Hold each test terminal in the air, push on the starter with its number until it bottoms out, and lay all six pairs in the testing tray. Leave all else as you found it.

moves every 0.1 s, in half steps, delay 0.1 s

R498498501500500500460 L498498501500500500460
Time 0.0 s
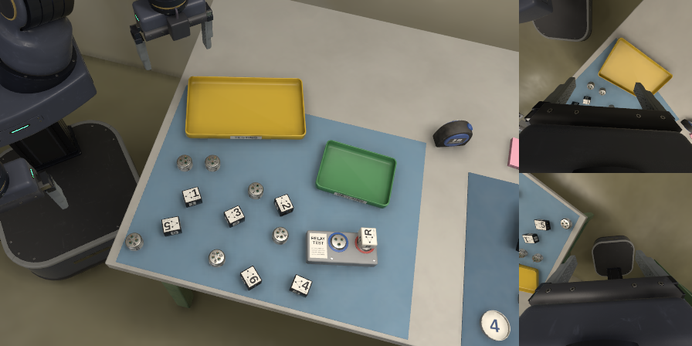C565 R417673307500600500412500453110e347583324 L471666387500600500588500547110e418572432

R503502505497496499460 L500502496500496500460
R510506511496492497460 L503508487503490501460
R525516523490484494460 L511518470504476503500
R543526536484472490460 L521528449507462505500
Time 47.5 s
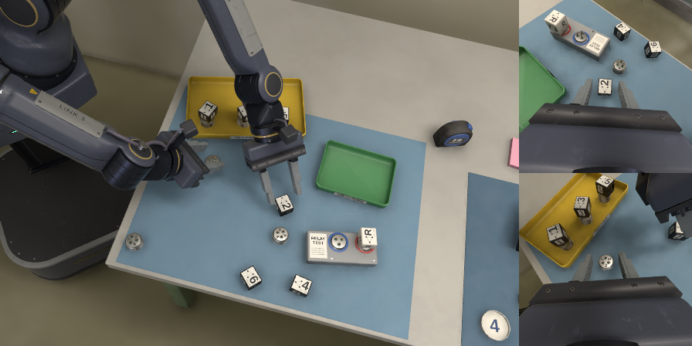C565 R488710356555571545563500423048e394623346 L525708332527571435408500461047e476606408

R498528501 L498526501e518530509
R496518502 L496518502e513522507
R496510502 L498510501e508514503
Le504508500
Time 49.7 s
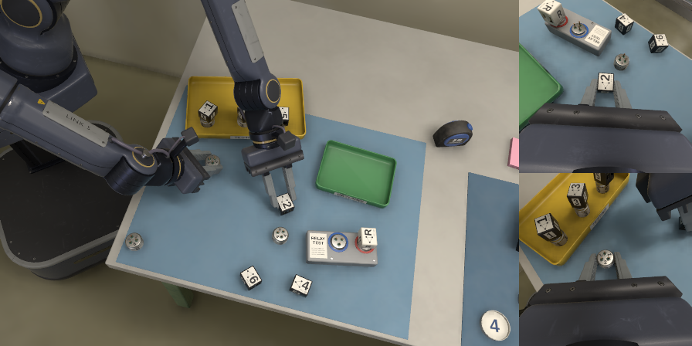C565 R488714356555571544563500422032e394624346 L525709332528571435408500461029e476605409

R496460502500498500500 L469424536500524500500
R496454505500496500500 L453436558500538500500
R493454508500490500500 L440450576500548500500
R489458510500486500500 L436462582501552502500
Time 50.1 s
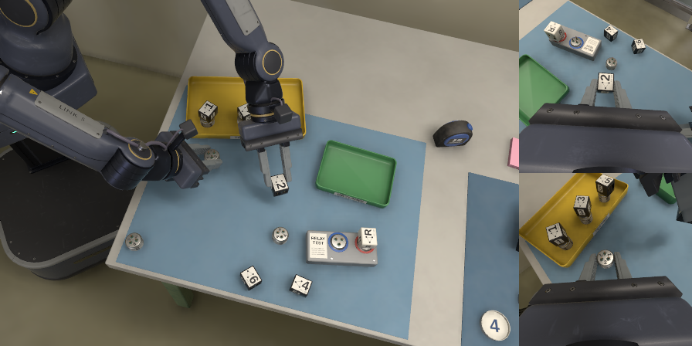C565 R488706357554571545564500423032e393619347 L519695341515571431402501479029e466593411

R486470512500482500500 L434468583501552502500
R484482513500480500500 L437470579500550500500
R484488513500480500500 L437472579500550500500
R486492512500482500500 L442474572499546503500
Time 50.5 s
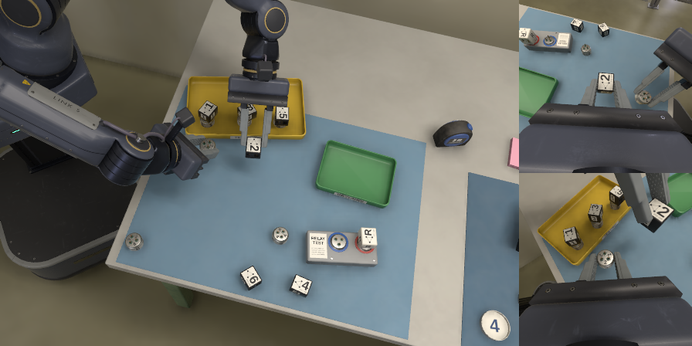C565 R485700359548571552574500432032e392618346 L506688357490571430401501514029e460588417

R487496509500482500500 L450476566498542501500
R488498508502484499500 L456478558500538500500
R491498509502488499500 L460482549500532500500
R491498509500490500500 L464488539500526500500
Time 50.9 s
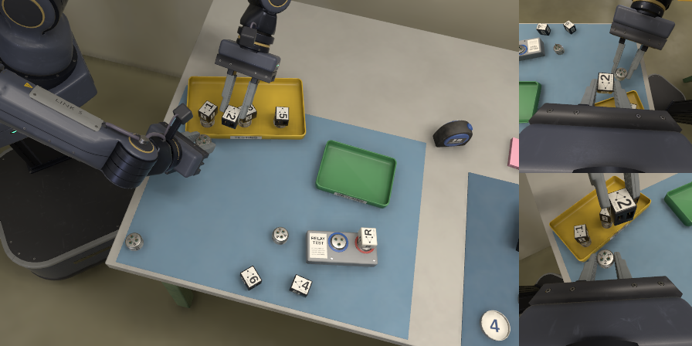C565 R483700361541570558581500442032e393620345 L496684370471571436409500542029e458586419

R492498506500492500500 L470496524500520500500
R492498506500494500500 L475502513500514500500
R495498503500496500500 L483504502500508500500
L489504496
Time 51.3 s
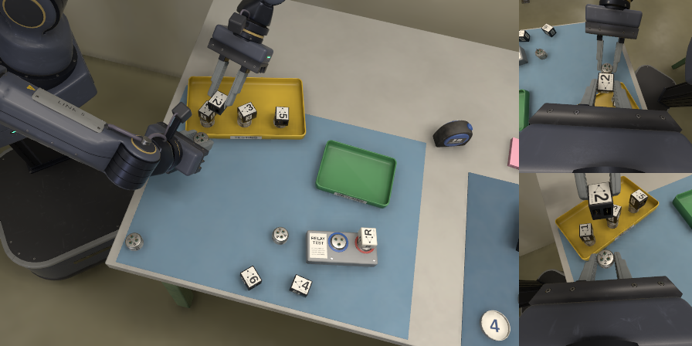C565 R482700362538571560584501446032e393621345 L490683374463571440415500553029e457586420

R496498502 L494502496
hold
hold
hold
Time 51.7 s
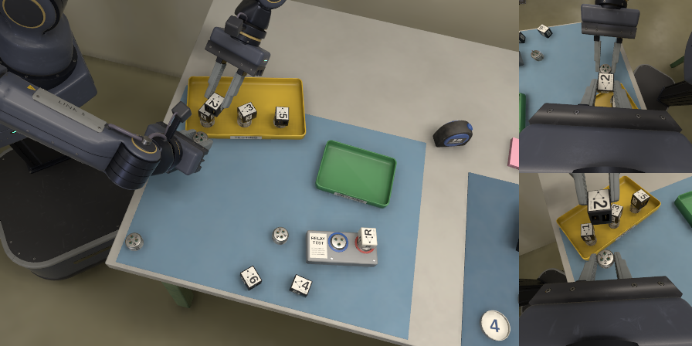C565 R482700362538571560584500447032e393621345 L490684374462571440415500553029e457586419

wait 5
L492498493
L485498483
L476498470
L470498459
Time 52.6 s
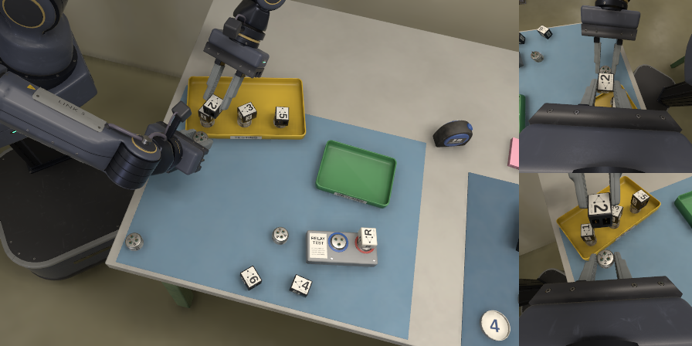C565 R482700362538571560584501447032e393621345 L487684370462571440416500554029e456585419

L472498458500502500500
L475498464
L478498471
L483500480
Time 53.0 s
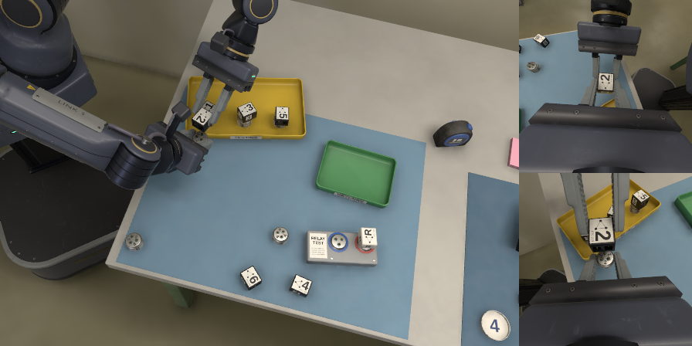C565 R482700362538571560584501447032e393621345 L483684363462571441416500554029e456584417

L487502488
L494504496
hold
L498500501
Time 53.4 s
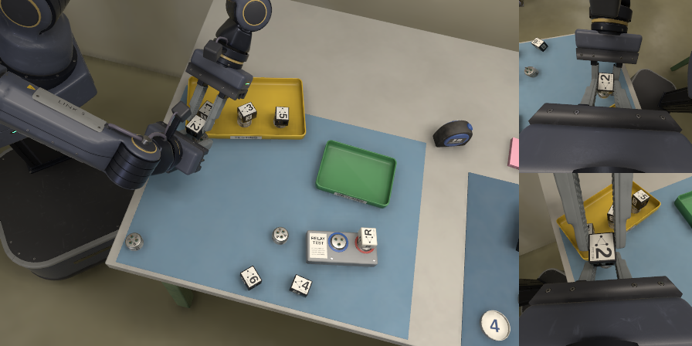C565 R482700362538571560584500447032e393621345 L481685361462571441416500554029e456585417

hold
hold
L496500502501500502500
L496502502
L498506501
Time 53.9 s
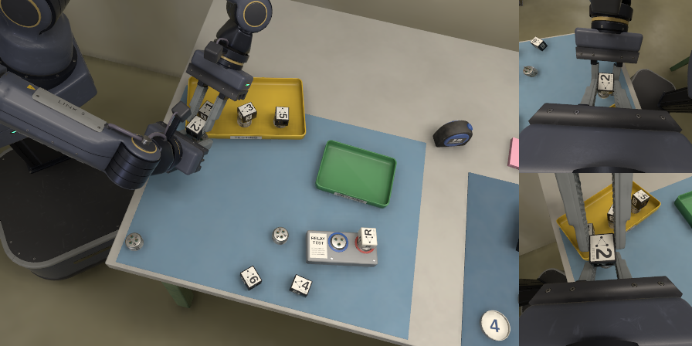C565 R482700362538571560584501446032e393621345 L481685361461571441416499554029e456585416

L498510501
L498510501
L498510501
L498512501
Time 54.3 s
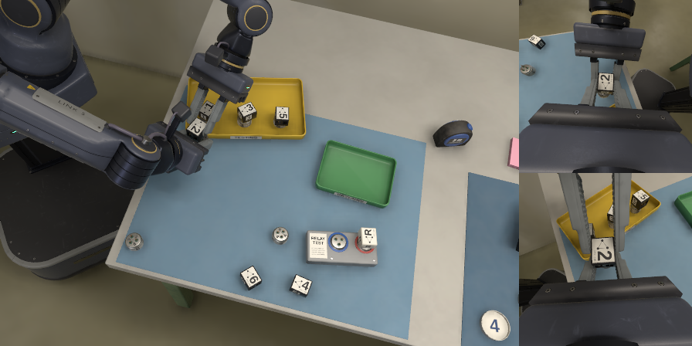C565 R482700362538571560584500447032e393621345 L481688361461571441416499554029e458586416

L496512502
L496510500
L497506499
L498506501
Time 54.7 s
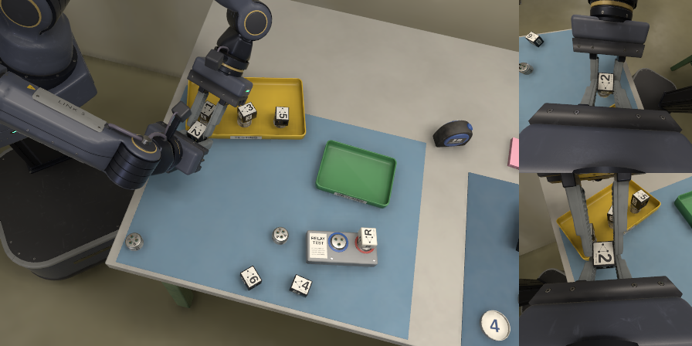C565 R482700362538571560584500447032e393621345 L481690360461571441416499554029e459587416

L498504501
hold
L498500501
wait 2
L496504502
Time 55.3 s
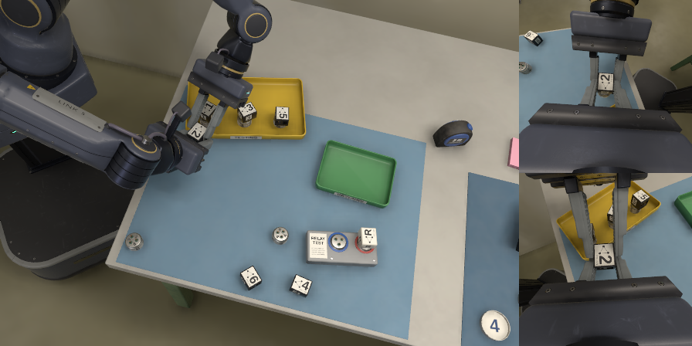C565 R482700362538571560584500446032e393621345 L481691360461571441416499554029e460588416

L496510502
L498514501
L498516501
L498518501
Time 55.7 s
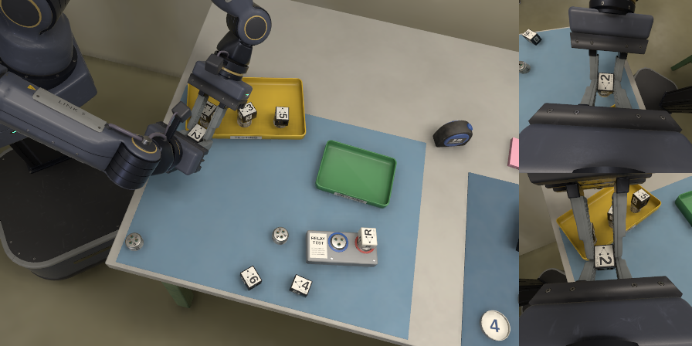C565 R482701362537571560584501446032e393621346 L481693360461570441416499554029e462589416

R498488501501498497500 L498520501
L498520501
L499518503
hold
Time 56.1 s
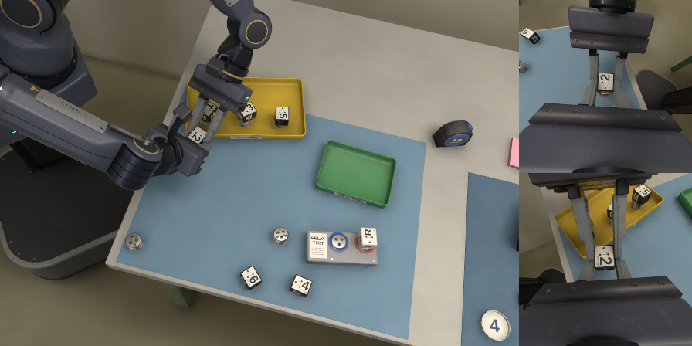C565 R482702362537572559585501447032e394622346 L481695360460569440416499554029e463590416

hold
hold
L498500501
L498488501
L498484501
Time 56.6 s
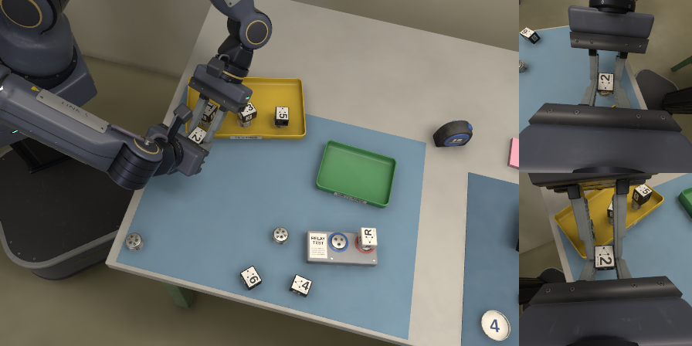C565 R482701362537571559585501447032e393622346 L481694361461570440416499554029e462589416

L498486501
L498488501500500500500
L498490501
L496492500
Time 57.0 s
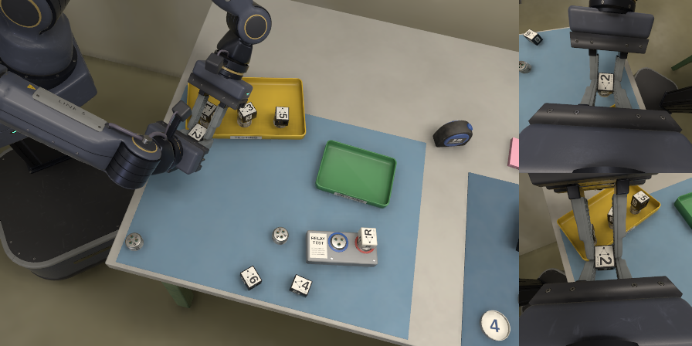C565 R482699362537570560585500447032e393621345 L481692361461571441416499554029e460588416

hold
hold
hold
R498506501500500500516
hold
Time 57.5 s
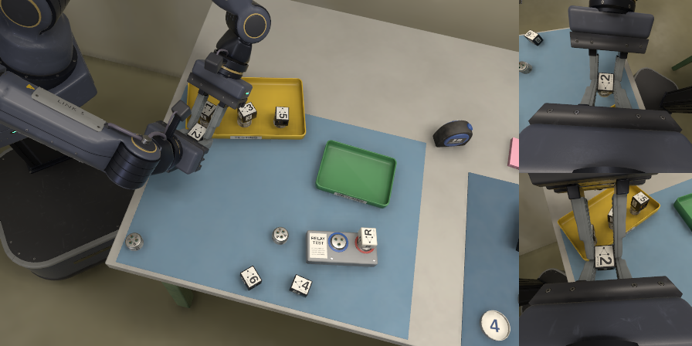C565 R482699362537570561585500447032e393621345 L481692360462571441416499554029e460588416

hold
R496504500
hold
hold
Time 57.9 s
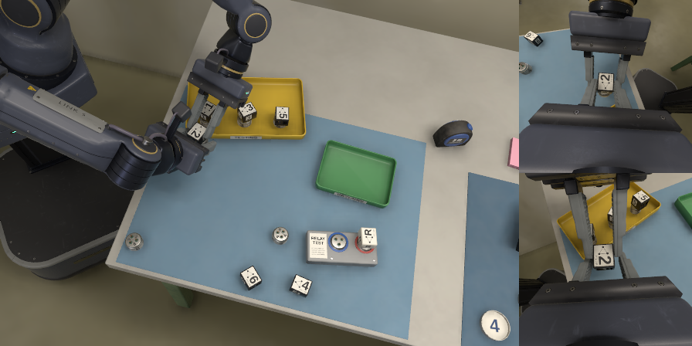C565 R482700362537570561585500447048e393621345 L481691360461570441416499554029e460588416

R493498495 L499496503
R487498484 L502492508
R477498469 L505488511
R470498459 L506486512
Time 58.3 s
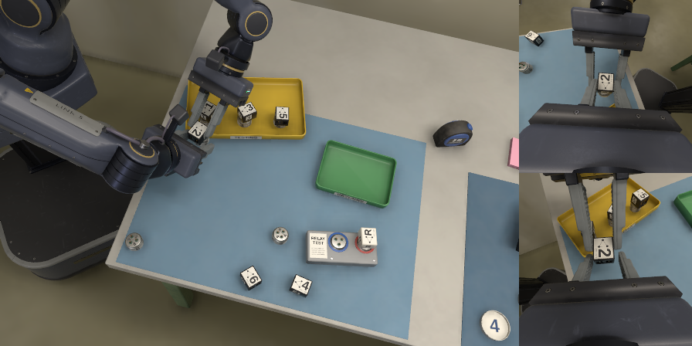C565 R480700359537570560585500447048e392620343 L482690362461570441416499554029e459587416

R466500455 L505488522500502500500
R466500455e485488465 L504490534500508500500
R461502446504500498500 L501496555500520500500
R453502430508502494500 L498502584500534500500
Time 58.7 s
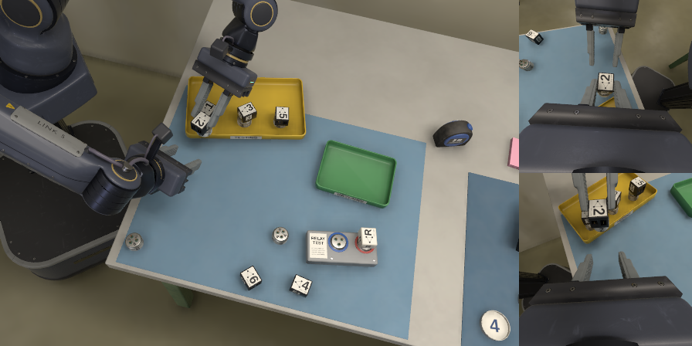C565 R474700348538570561585500447048e389617336 L483689368457570443420499560029e459587417

R446506415510502493500 L495508606499544498500
R443506415510502493500 L494510611499548498500
R443506415510500493500 L494518606500544500500
R445506418512500492500 L494530590500538500500
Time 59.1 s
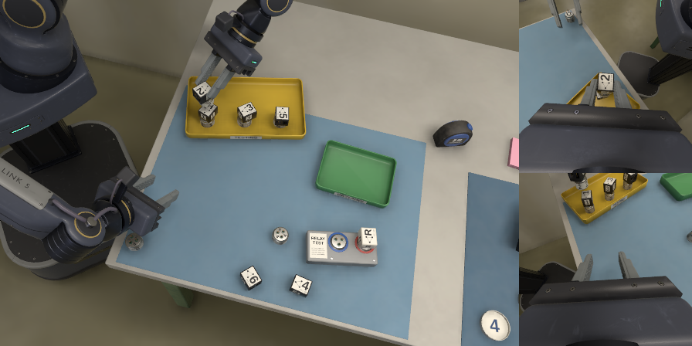C565 R463702331542563565584500446048e383617322 L482691390442571459442500581029e463591420

R451506426511502495500 L498542566502528499500
R458504434509502495500 L498550539502518499500e530536510
R464502447506500495500 L497550520
R468502455506500495500 L497542508
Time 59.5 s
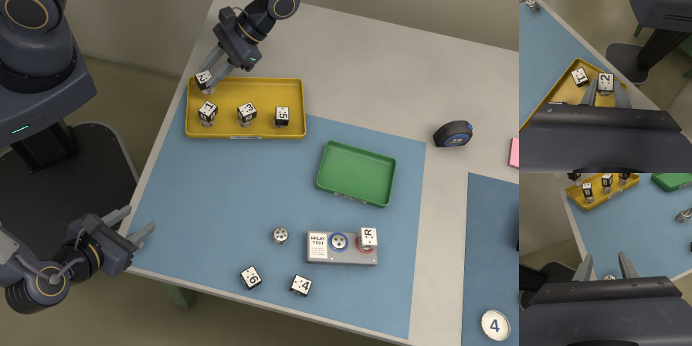C565 R454703316545557569584500445048e377621312 L482701400437571468454500589029e469598422

R477502469 L498530501
R485502479 L497520499
R491498491502500499500 L497510499499500498514
hold
